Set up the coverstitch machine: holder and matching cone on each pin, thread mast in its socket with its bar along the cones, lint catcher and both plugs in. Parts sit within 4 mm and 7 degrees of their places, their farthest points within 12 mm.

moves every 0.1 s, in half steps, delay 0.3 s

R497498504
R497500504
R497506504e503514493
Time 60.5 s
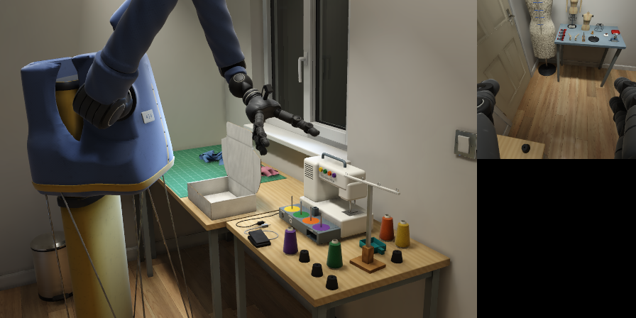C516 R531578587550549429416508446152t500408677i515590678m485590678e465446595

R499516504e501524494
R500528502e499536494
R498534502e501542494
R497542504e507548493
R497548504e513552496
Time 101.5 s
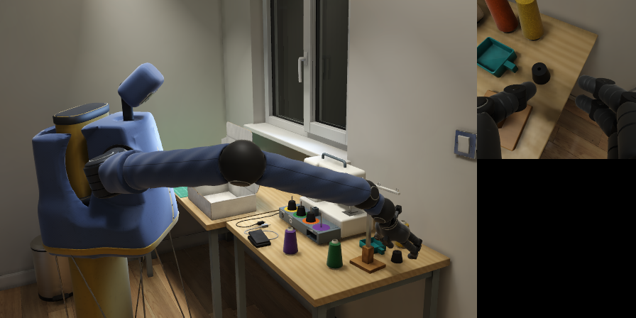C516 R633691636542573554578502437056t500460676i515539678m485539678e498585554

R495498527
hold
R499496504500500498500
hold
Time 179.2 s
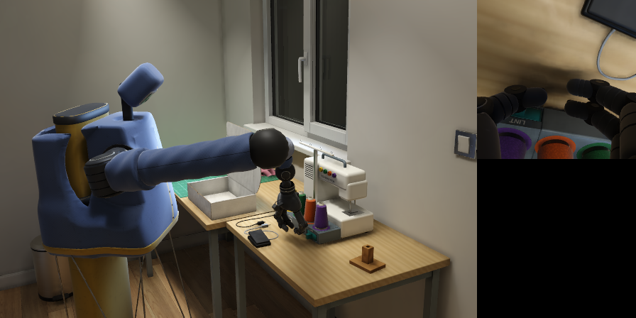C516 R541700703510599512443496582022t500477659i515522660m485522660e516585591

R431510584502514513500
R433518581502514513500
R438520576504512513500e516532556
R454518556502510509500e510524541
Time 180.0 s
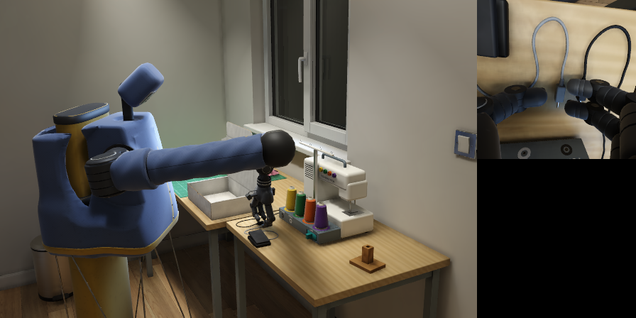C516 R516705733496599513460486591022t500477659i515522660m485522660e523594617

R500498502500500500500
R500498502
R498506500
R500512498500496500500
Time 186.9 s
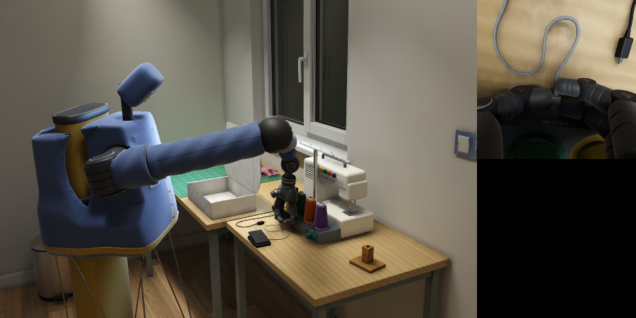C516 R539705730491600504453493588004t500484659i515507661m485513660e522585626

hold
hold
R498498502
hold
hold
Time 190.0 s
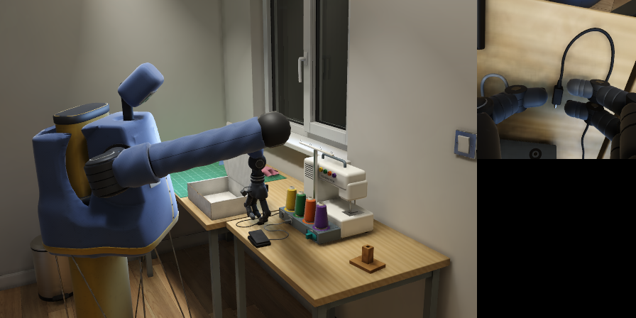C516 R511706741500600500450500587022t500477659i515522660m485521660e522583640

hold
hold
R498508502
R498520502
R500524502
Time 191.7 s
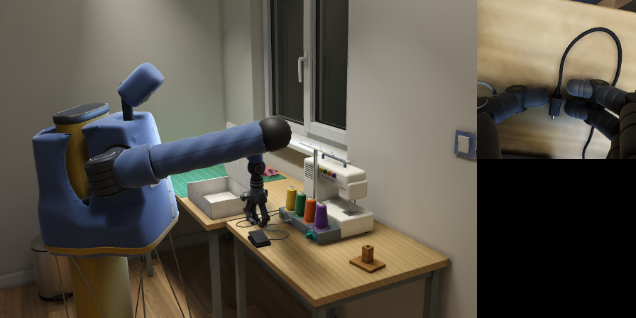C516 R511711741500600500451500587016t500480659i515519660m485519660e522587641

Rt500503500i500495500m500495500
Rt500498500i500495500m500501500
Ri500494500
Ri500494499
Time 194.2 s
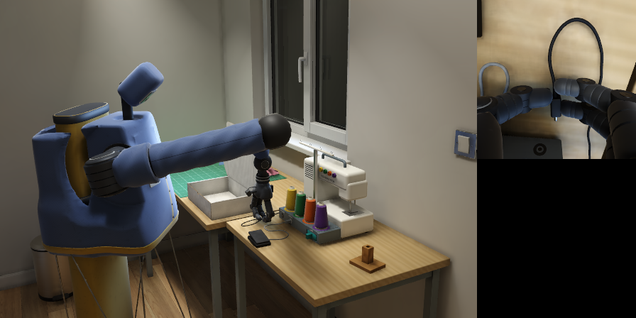C516 R520706743496600503455496589004t500483658i515506660m485515660e522585638

R514498503502502498500
hold
hold
hold
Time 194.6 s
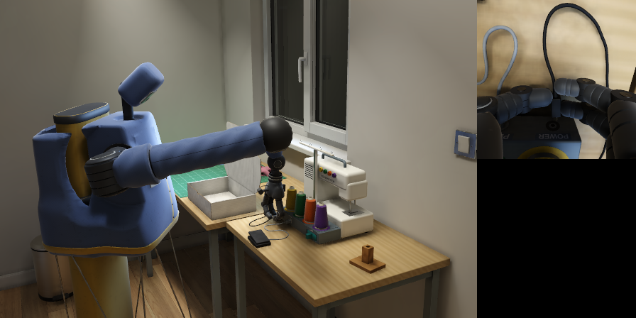C516 R529706744494600505458493591004t500483658i515506660m485515660e523587636

R502498502497508504500
R506496503497516507500
R507496505497512506500
R507496505
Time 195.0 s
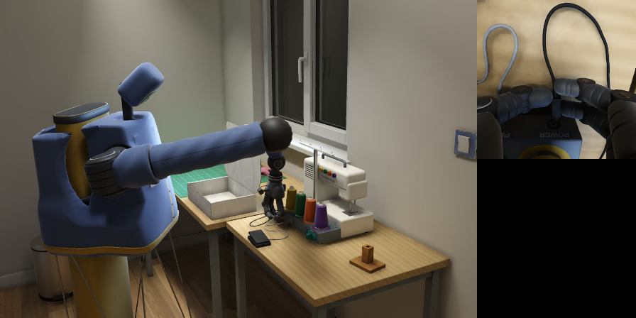C516 R529705744493600505460493592004t500483658i515506660m485515660e523587637

R505498505500500500500
R506498503
hold
hold
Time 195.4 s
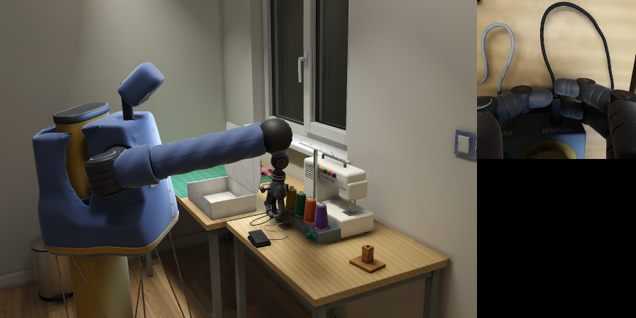C516 R530705745491600504465493594004t500483658i515506660m485515660e523588638

R502498502
hold
R504498503
R507498505500498500500
R509498506500496500500
R513498507502494500500
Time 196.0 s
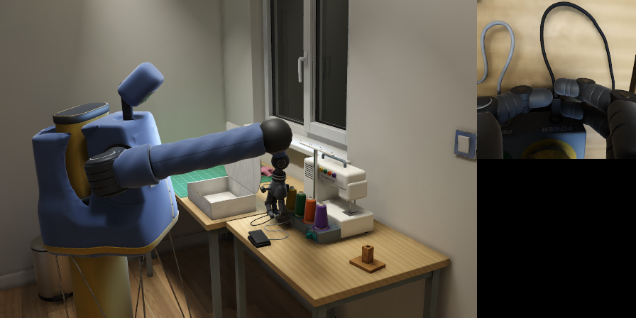C516 R531705745491599504465493594004t500483658i515506660m485515660e523588638

R515498507502494500500
R511498506
hold
hold
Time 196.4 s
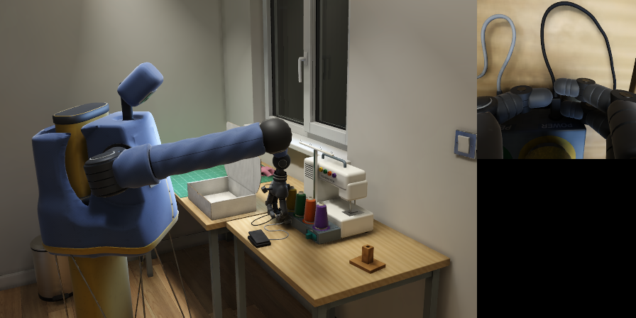C516 R532705746490599504462492592004t500483658i515506660m485515660e523588639

R502498502
R498498502
hold
R498498502
hold
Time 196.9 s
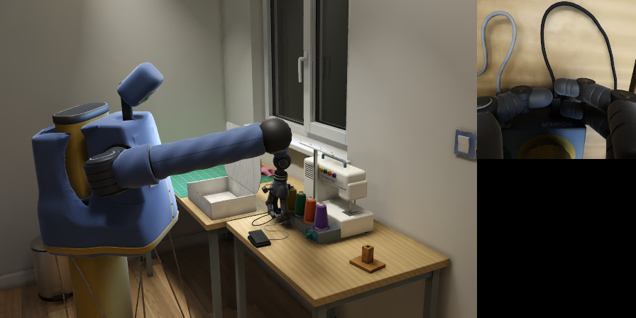C516 R532705746491599505462492592004t500483658i515506660m485515660e523588639

hold
Rt500515491i500489493m500488494
Rt500507495i500499497m500495497
Rt500498499i500510499m500503499
Rt500495500i500513500m500505500
Rt500494501i500513501m500505501
Ri500508501m500504501
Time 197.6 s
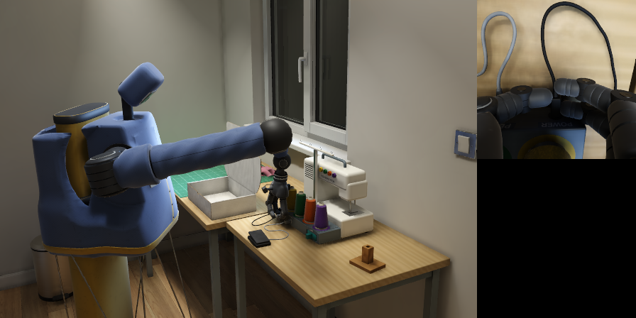C516 R532705746490599505462492592005t500483658i515508660m485515660e523588639

Rt500499500i500503500m500502500
hold
Rm500499500
hold
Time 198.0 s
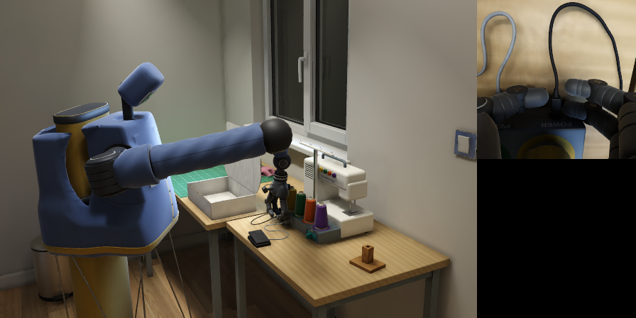C516 R532705746490599505462492592020t500478659i515521660m485521660e523588639

hold
R491488496t500492500i500508500m500509500
R481476492t500485502i500515502m500516501
R462460484e495474475
R444448475e491458464
R432438470e483428464
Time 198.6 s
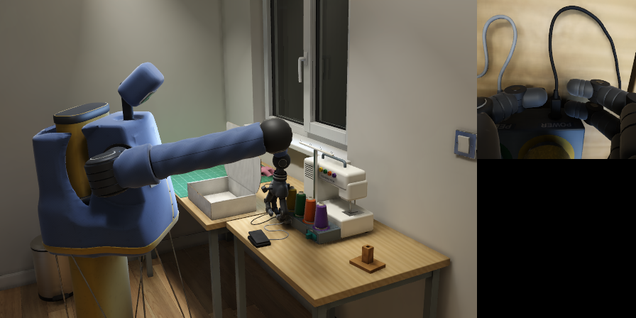C516 R531704745490599505462492592026t500475658i515524660m485524660e523588638

R427434469e480426466
R428438470500500502500e483446462
R434446471e487466461
R453458479
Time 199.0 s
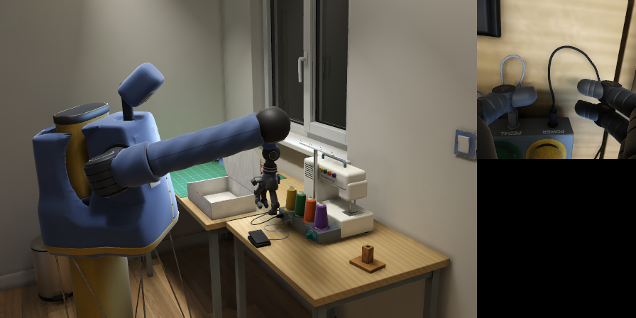C516 R517691739491600505462492592049t500463660i515535662m485535661e519574630

R470472488
R484488497
R494496501
hold
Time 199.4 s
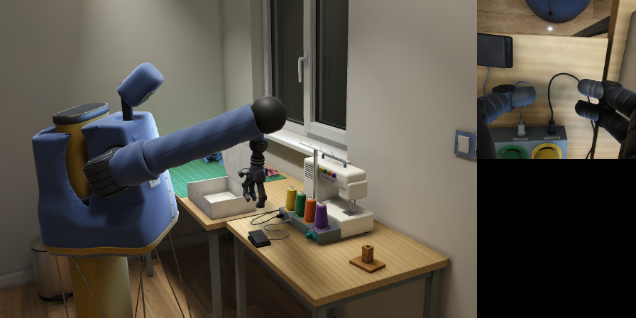C516 R507682734491599505462492592050t500463660i515535662m485536661e517567624

hold
hold
hold
hold
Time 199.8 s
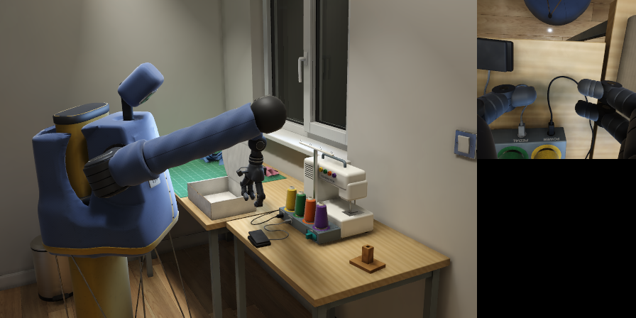C516 R506682734490599505462492592050t500463660i515535662m485536661e517567624

hold
hold
hold
hold
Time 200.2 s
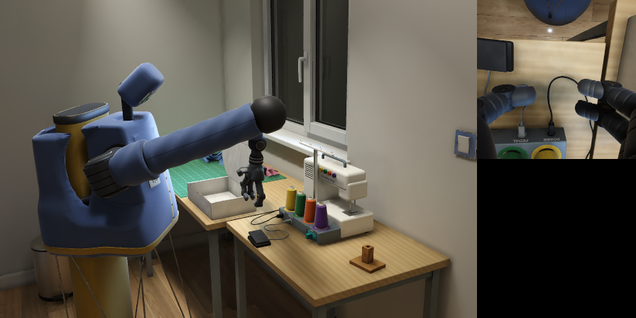C516 R506682734490599505462492592050t500463660i515535662m485536661e517567624

hold
hold
hold
hold
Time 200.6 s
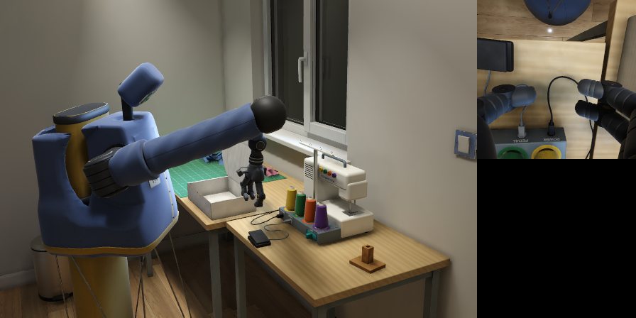C516 R506682734490599505462492592050t500463660i515535662m485536661e517567624

done
